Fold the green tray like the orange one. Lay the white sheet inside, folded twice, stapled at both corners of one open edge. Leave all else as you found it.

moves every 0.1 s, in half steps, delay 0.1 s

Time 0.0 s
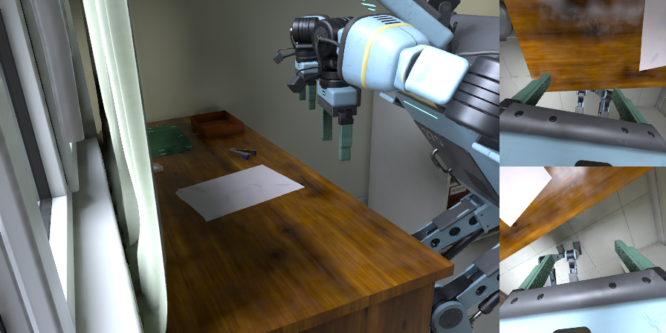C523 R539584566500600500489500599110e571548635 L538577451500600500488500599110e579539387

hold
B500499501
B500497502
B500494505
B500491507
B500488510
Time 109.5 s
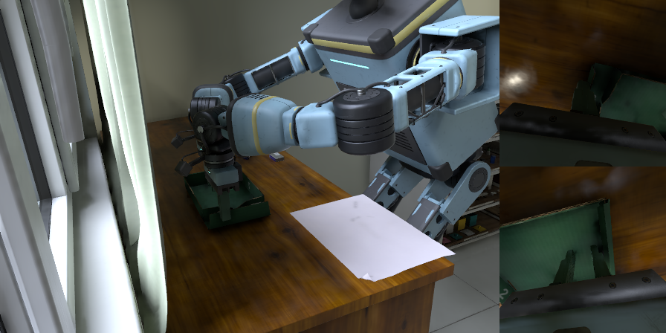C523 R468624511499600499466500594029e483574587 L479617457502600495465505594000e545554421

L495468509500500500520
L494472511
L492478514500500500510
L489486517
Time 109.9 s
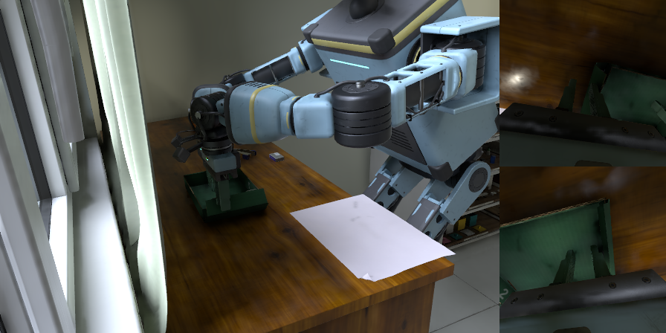C523 R468624511499600499466500594029e483574587 L478610459501600495465505594031e544551422

L488492519e485490516
L487500523e487494517
L487508527502500501500e484500520
L488518525506500500500
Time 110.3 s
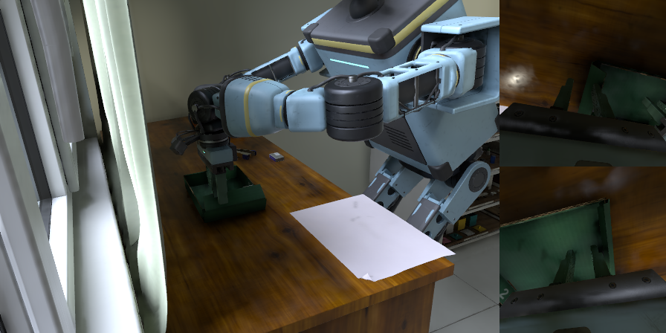C523 R468624511499600499466500594029e483574587 L476609464501600495465505594034e541550425

L490522520510500502500
L493524512509500504500
L495524509
L495526507
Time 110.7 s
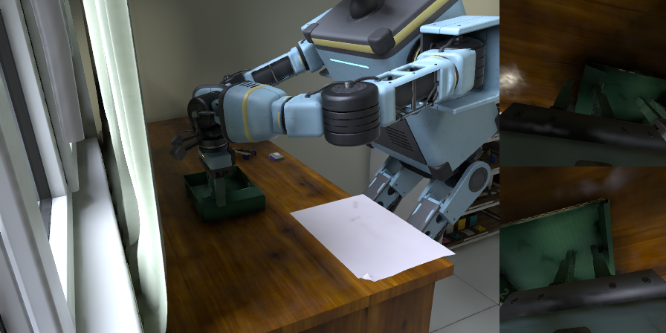C523 R468624511499600499466500594029e483574587 L475612468499600500465499594034e541552426

L496528505
L497534501
L497538501499500497496
L496536505
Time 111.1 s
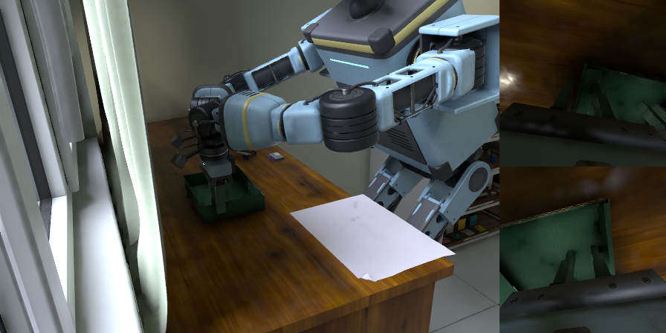C523 R468624511499600499466500594029e483574587 L474618469499600500465499594034e540555428

L494530504500500500484
L497520501
L500510494500500500490
L501508492
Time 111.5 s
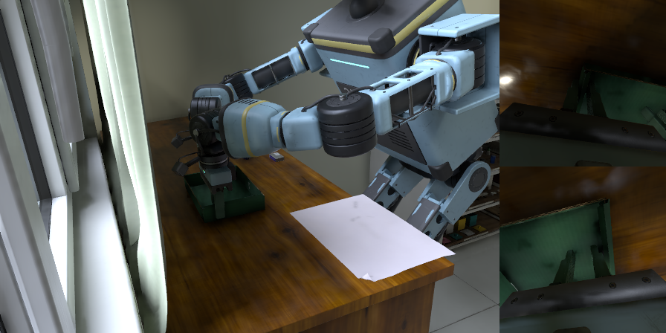C523 R468624511499600499466500594029e483574587 L474622469499600500465500594012e540558429

L500508496
hold
hold
hold
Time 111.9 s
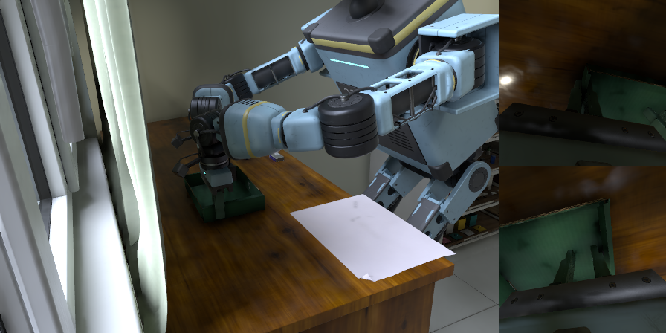C523 R468624511499600499466500594029e483574587 L474622469499600500465500594006e540558428

hold
hold
hold
hold
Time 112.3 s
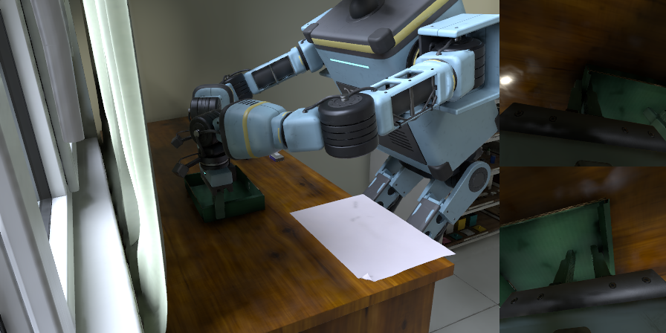C523 R468624511499600499466500594029e483574587 L474622469499600500465500594006e540558428

hold
R502500501 L499506497
R504472501499500502496
R516452497486502520500
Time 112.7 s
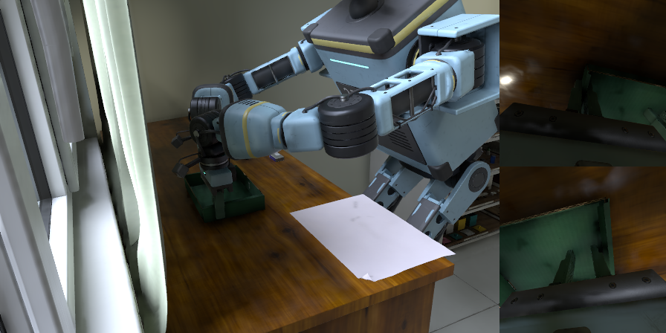C523 R469624511500600500465500594030e483574587 L474622469500600500465500594006e540558428

R529446496472506539495
R541450492463510548500e502502556
R544448485459510553495
R545456466457510556500
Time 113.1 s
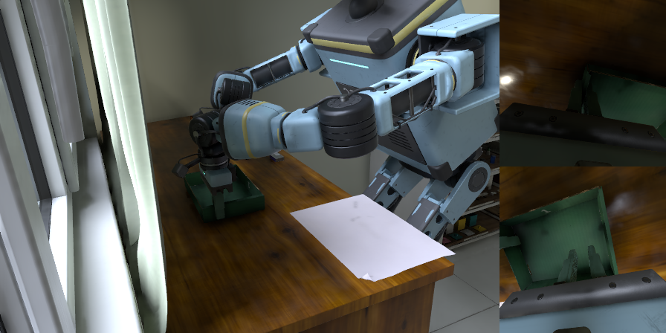C523 R476612510471594480469511594016e483573596 L474622468500600500465500594006e540558428

R540470445456510558495
R534484427459510553500e516540446
R528494421465510547497e518538430
R526502420475506533500e523534423
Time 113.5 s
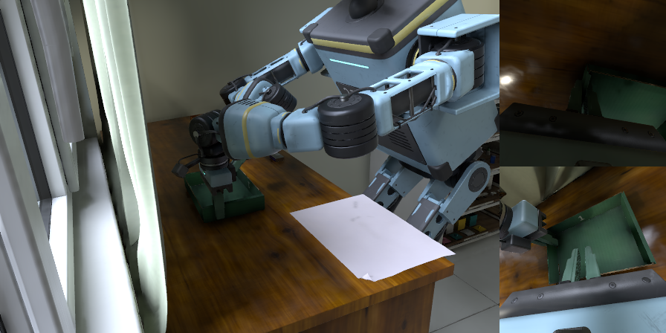C523 R484606498437565458468527591005e486580593 L474622468500600500465500594006e540558428

R527508423488502515495e524524421
R529512423e524514421
R531512424e525510422
R523510445e519506443
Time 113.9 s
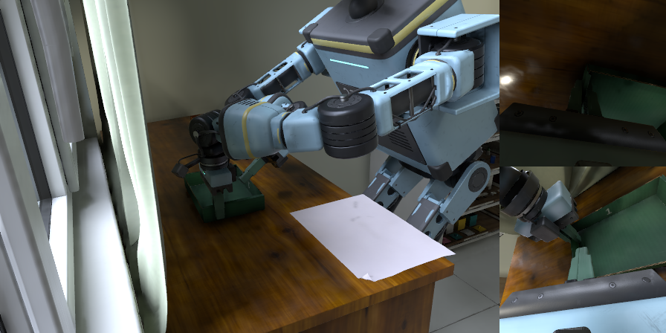C523 R490608481429555455467531589000e490585576 L474622468500600500465500594006e540558428

R509506476
hold
hold
R500502500
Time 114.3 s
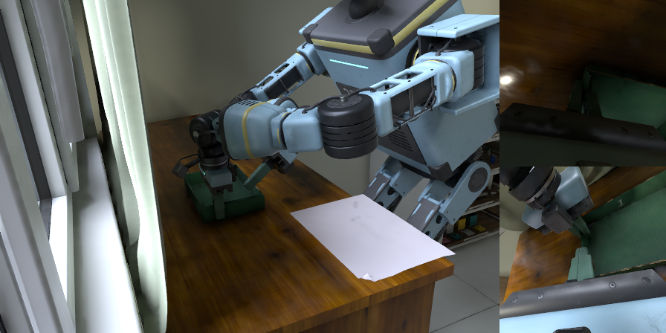C523 R493609476429555455467531589000e493586568 L474623468500600500465500594006e540558428

R500514496
R500528496
R501526498
R503518503
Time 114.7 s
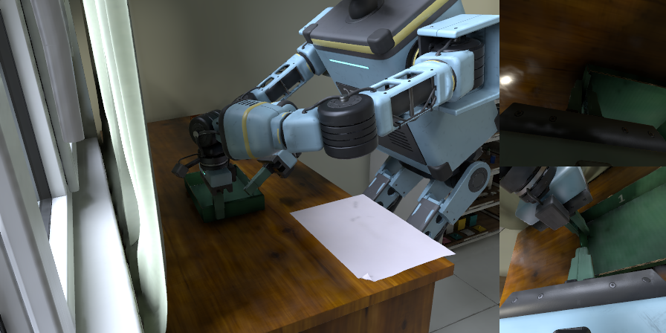C523 R493612476430555455467531589000e494587568 L474623468500600500465500594006e540558428

R503514503
R503518503
R502520505
R504524506
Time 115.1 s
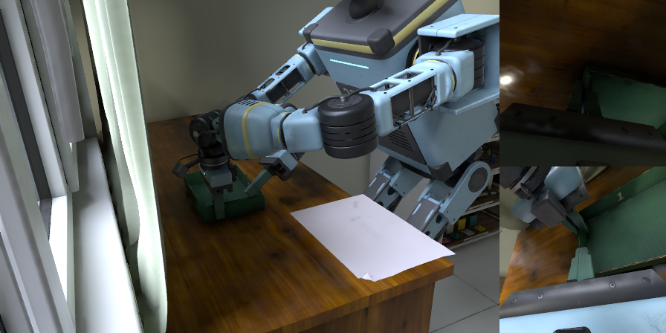C523 R493613476429553454467532589000e494588569 L474623468500600500465500594006e540558428

R504524506
hold
hold
hold
